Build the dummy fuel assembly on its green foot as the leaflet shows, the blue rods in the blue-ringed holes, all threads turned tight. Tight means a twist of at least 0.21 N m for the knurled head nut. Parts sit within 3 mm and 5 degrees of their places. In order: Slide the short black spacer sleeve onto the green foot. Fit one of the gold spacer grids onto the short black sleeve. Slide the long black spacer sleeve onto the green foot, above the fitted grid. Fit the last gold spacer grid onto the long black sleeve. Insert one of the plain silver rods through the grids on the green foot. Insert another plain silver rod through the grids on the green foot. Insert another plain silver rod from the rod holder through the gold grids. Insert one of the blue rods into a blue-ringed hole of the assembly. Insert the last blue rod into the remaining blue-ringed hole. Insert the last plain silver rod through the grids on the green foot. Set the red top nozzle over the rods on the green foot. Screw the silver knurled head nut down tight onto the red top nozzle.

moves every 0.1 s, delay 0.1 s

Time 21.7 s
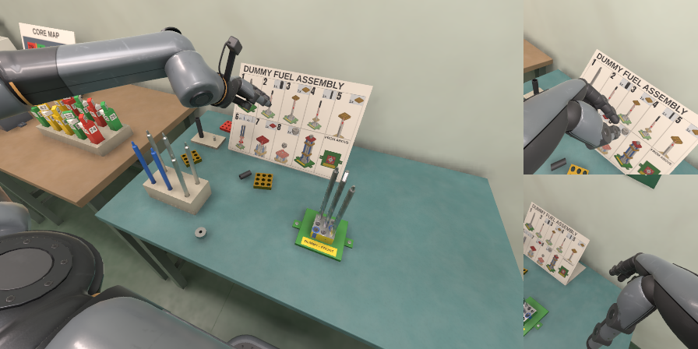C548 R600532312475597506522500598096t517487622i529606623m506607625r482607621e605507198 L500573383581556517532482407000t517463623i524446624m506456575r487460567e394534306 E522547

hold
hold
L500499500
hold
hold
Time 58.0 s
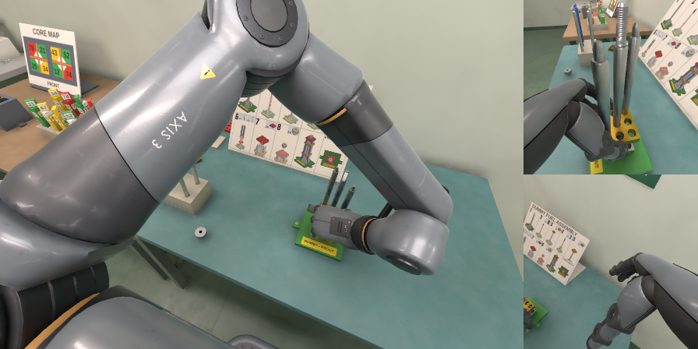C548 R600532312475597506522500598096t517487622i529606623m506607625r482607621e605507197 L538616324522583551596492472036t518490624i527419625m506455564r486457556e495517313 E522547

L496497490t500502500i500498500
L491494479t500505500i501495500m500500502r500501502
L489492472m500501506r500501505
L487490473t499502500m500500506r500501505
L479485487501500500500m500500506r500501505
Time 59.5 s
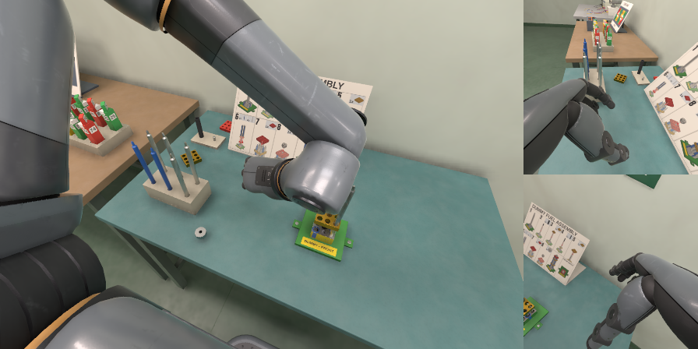C548 R600532312475597506522500598096t517487622i529606623m506607625r482607621e605507197 L499587339524577559596489475043t517495624i527413625m506456575r487460566e445494312 E522547

L466474532503498499500e448499486
L466473532504499499500e444511489
L466474532504499499500e442522491
L465474532503498499500e447526489
L465474533503498499500e454524485
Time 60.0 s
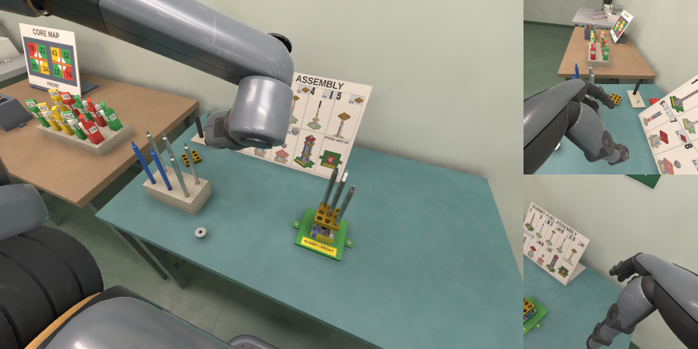C548 R600532312475597506522500598096t517487622i529606623m506607625r482607621e605507197 L481573356525574563596488476043t517495624i527413625m506456575r487460566e415501306 E522547

L466473532503498499500e459526485
L467473531503498499500
L466474532504498499500
L466474532504499499500
L466474532503499499500
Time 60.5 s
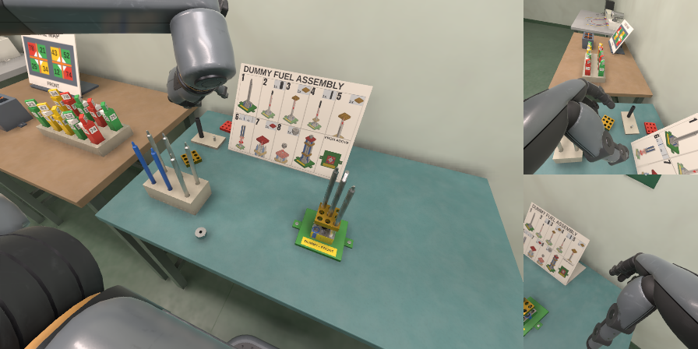C548 R600532312475597506522500598096t517487622i529606623m506607625r482607621e605507197 L462559374525570567597487478043t517495624i527413625m506456575r487460566e397513297 E522547

L466475533503499498500
L465482535504498498500
L466492536504498498500
L471509536504498498500
L477526534505498498500
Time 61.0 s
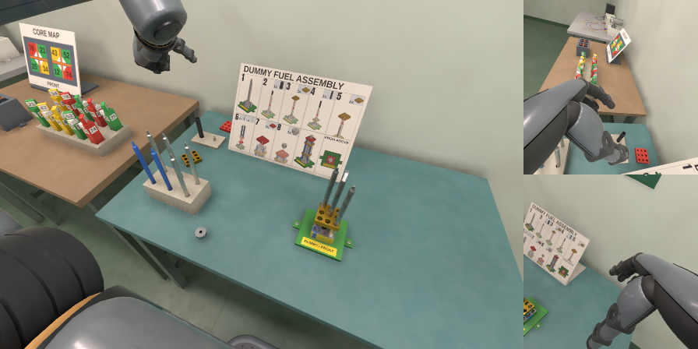C548 R600532312475597506522500598096t517487622i529606623m506607625r482607621e605507197 L446550391525566571597485479043t517495624i527413625m506456575r487460566e392519294 E522547

L485540529
L492547523504499499500
L496551519504499498500
L498552517503499498500
L498553517503499498500
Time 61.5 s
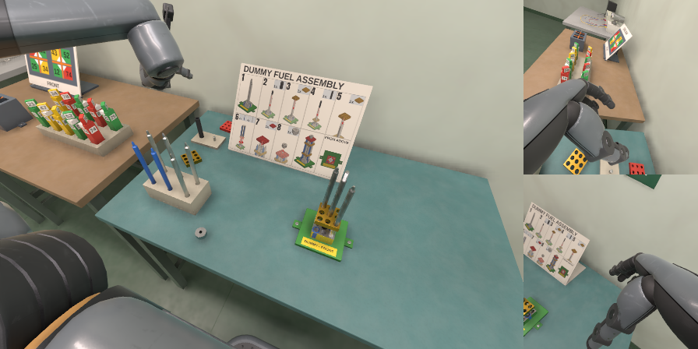C548 R600532312475597506522500598096t517487622i529606623m506607625r482607621e605507197 L437573407525560576597484481043t517495624i527413625m506456575r487460566e397519302 E522547

L498553517503499498500e515509524
L498553516502499498500
L498553516502499498500
L499552517503499498500
L500551516502499499500
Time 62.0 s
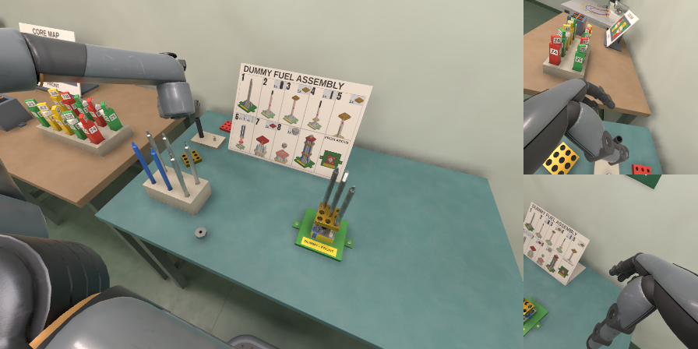C548 R600532312475597506522500598096t517487622i529606623m506607625r482607621e605507197 L435600417525555580597482482043t517495624i527413625m506456575r487460566e407525315 E522547

L502545516501499499500
L504537514
L504522508
hold
L501500499
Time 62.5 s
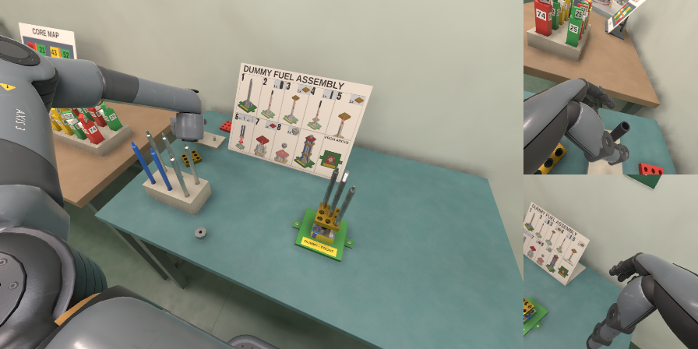C548 R600532312475597506522500598096t517487622i529606623m506607625r482607621e605507197 L436618423525553581597481483043t517495624i527413625m506456575r487460566e415533323 E522547

hold
L501501500t500498500i500503500
L502508504t500493500i499508500
L503514507t500489500i499512500
L503515508t500490500i499512500e514508509
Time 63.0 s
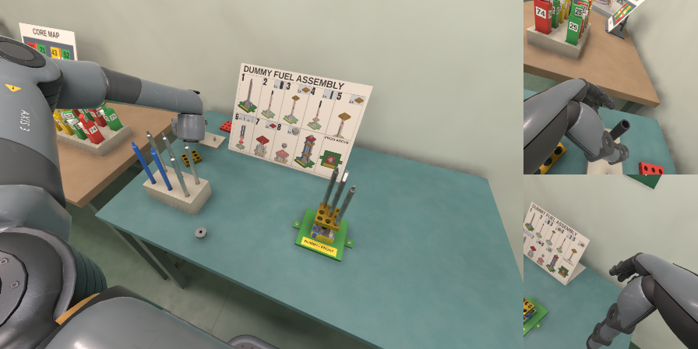C548 R600532312475597506522500598096t517487622i529606623m506607625r482607621e605507197 L436619424525553581597481483039t517492624i527416625m506456575r487460566e416533324 E522547

L503513507t500491500i499512500
L502509505t500493500i499512500
L501506502t500493500i499513500
L501503501t500491500
Lt500490500i499506500
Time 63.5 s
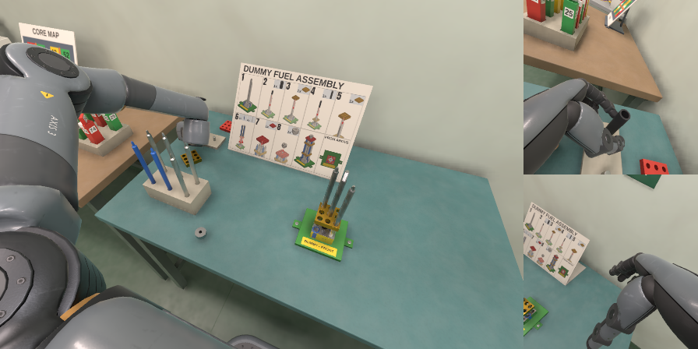C548 R600532312475597506522500598096t517487622i529606623m506607625r482607621e605507197 L438625427525554581597481483014t517478624i525438625m506456575r487460566e422537328 E522547

Lt500489500i500504500
Lt501499500i500505499
Lt501496498i499511496m500500498r500500499
Lt502490496i499517493m500500497r500500497
Lt502485495
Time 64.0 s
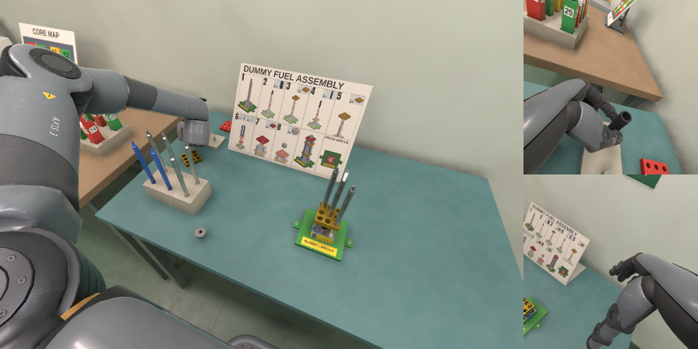C548 R600532312475597506522500598096t517487622i529606623m506607625r482607621e605507197 L438625427525553581597481483006t516472624i524444625m506456574r487460566e422537328 E522547

L500497500t502483495i499514494m500500497r500500497
L500483500t503484496m500500497r500500497
L501468498500501500500m500500497
L510461491500506500500t504485496m500500497r500500497
L520462484501512500500
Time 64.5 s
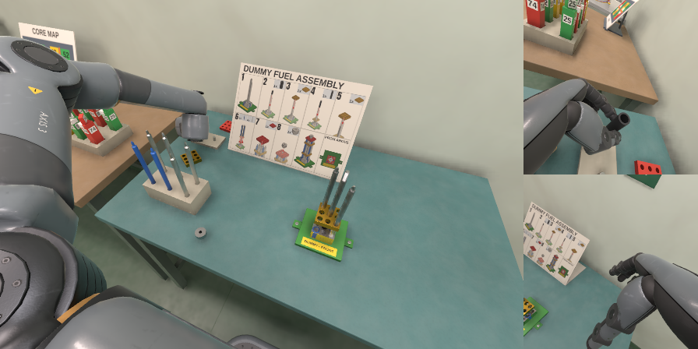C548 R600532312475597506522500598096t517487622i529606623m506607625r482607621e605507197 L438616427526554580596481481004t515471623i524445624m506456569r487460561e416531324 E522547

L528466480501516500500m500500497r500499497
L531469478500518500500
L532470477500519500500m500500497r500499498
L532470477500519500500e481488478
L532469477500519500500e483490479
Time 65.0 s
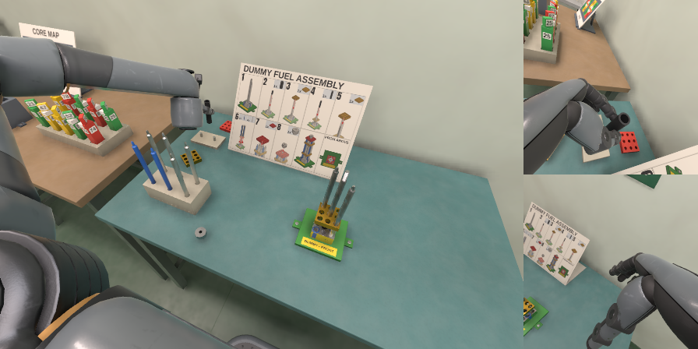C548 R600532312475597506522500598096t517487622i529606623m506607625r482607621e605507197 L455598415550553569586481452004t515471623i524445624m506456565r487459558e405523312 E522547

L533469477500519500500t505485496m500499499r500499499e484493480
L533470477500519499500e485497482
L532471478500519499500e487498483
L532470478500519500500e489498485
L533470477500519500500e491499488
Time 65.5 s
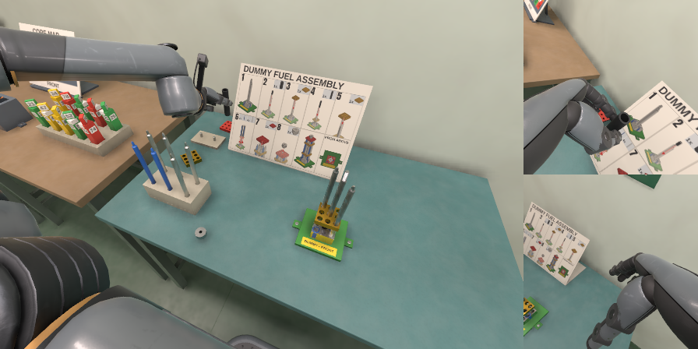C548 R600532312475597506522500598096t517487622i529606623m506607625r482607621e605507197 L473582402570553548565481426004t516471623i524445624m506455563r486458556e397520303 E522547

L534470476500519500500e493499490
L533472476500519500500
L532476475500519499500
L532479473500519499500
L531483470500519500500
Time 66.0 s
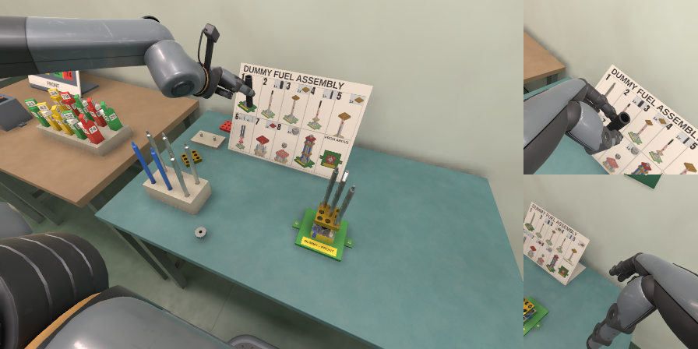C548 R600532312475597506522500598096t517487622i529606623m506607625r482607621e605507197 L491567388582553521536481409004t516471623i524445624m506455563r486458556e395520299 E522547

L531487467500519500500
L531491465500519500500
L531494463500519499500
L530496461499519499500
L530498460499519500500
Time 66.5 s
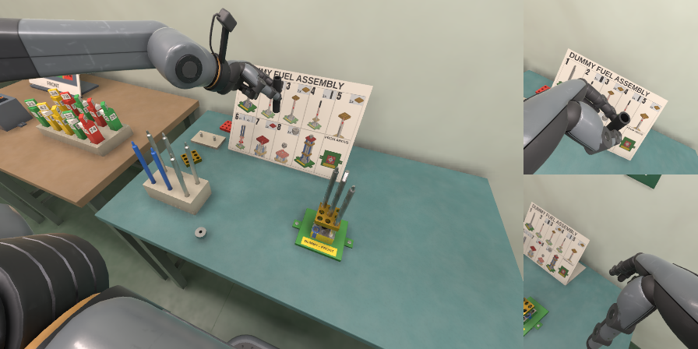C548 R600532312475597506522500598096t517487622i529606623m506607625r482607621e605507197 L508561368585553492503481402004t516471623i524445624m506455563r486458556e395521300 E522547

L531499459500520500500
L531500459500520500500e508497510
L530499459500519500500e510496511
L531498459500519499500
L531499459500519499500
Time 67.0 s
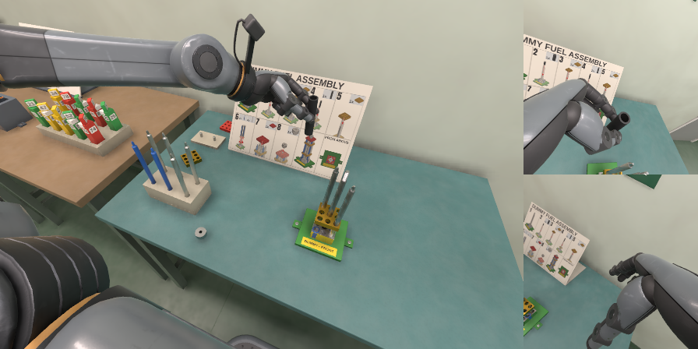C548 R600532312475597506522500598096t517487622i529606623m506607625r482607621e605507197 L524560345576553463468481407004t516471623i524445624m506455563r486458556e400520306 E522547

L529500461500518500500
L525505466500515500500
L519509474500511499500
L510507486500506499500
hold
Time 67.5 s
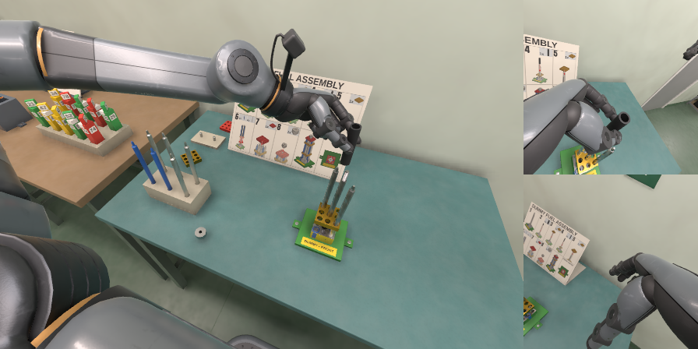C548 R600532312475597506522500598096t517487622i529606623m506607625r482607621e605507197 L537563327564553444444481419004t516471623i524445624m506455563r486458556e407521314 E522547

hold
hold
L501501501498500503500
L503502502497500505500
L504502502497500506500
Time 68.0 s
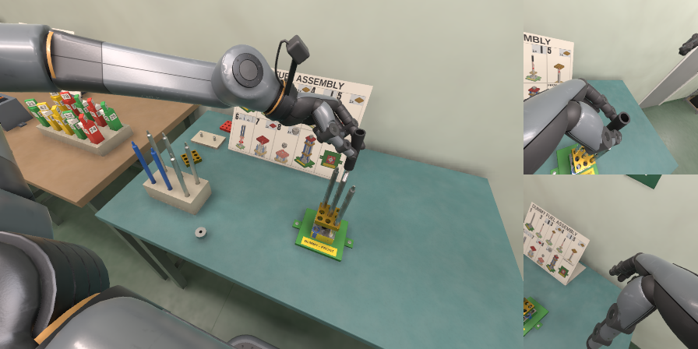C548 R600532312475597506522500598096t517487622i529606623m506607625r482607621e605507197 L538563327562553443444479420004t516471623i524445624m506455563r486458556e409520315 E522547

L503503502497500506500
L501505501e506494502
L500508500499500501500
L500512499
L500517500
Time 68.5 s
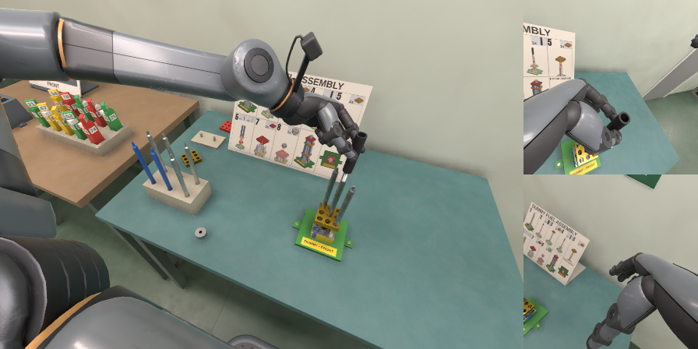C548 R600532312475597506522500598096t517487622i529606623m506607625r482607621e605507197 L538566327559555440446472421004t516471623i524445624m506455563r486458556e411519316 E522547

L500519500
L500521500
L500529500
L500537500
L500542500
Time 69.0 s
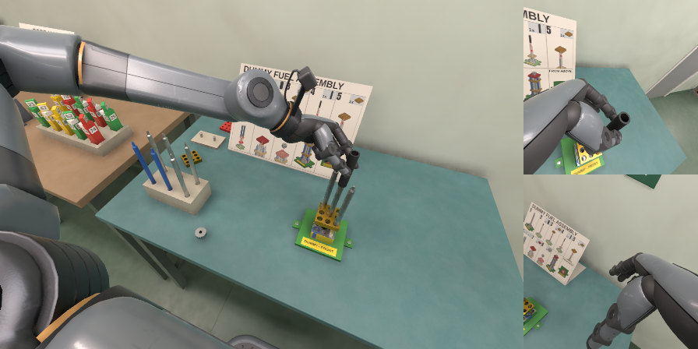C548 R600532312475597506522500598096t517487622i529606623m506607625r482607621e605507197 L538580327559555440446472421004t516471623i524445624m506455563r486458556e413525320 E522547

L499542500
L500542500
L500540500
L500530500e502525506
L500519500
